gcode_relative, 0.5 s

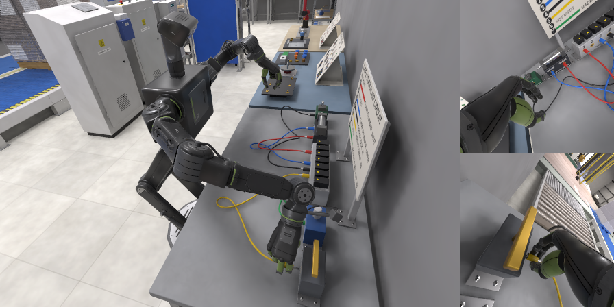R 538 -483 55, -4 1 -100, -15 -99 0, 10, tips 15 34 124, 25 58 126, 6 58 125, -10 43 56, -22 42 51. L 349 310 248, -1 0 -100, -100 -7 1, 24, tips 14 -27 124, 24 -67 125, 6 -67 126, -10 -40 66, -21 -40 59. Base. Camera 542 -861 749, -28 74 -61, 95 30 -8

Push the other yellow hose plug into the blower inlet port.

T1 G91 G1 X10.3 Y0.3 Z0.1 A0.0 B0.0 C0.0 S0.0
T1 M100 (index) 0.1 1.1 -0.1
T2 G91 G1 X-0.8 Y-0.2 Z0.3 A0.0 B0.0 C0.0 S24.1
